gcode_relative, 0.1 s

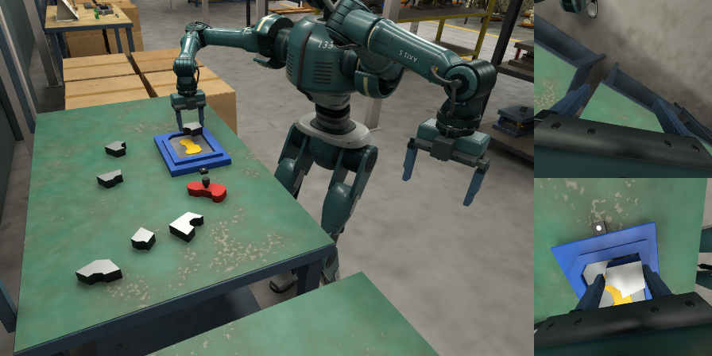R 360 -319 71, -1 0 -100, -94 35 1, 65. L 395 541 234, 0 0 -100, 0 100 0, 110. Base. Camera 1064 714 632, -62 -58 -54, -69 72 1

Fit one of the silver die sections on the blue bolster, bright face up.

T1 G91 G1 X-0.1 Y0.4 Z-2.3 A-0.1 B0.2 C0.1 S55.5
